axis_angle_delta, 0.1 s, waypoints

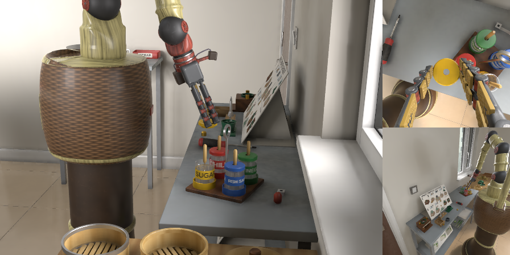R 414 -303 181, 36 11 -93, 30 -95 0, 53. Camera 472 -1832 603, -7 96 -29, 100 7 1

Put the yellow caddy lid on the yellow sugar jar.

position: 0.0 -7.2 1.6; rotation: -0.02 0.00 -1.00 17.1; gripper: 4.4
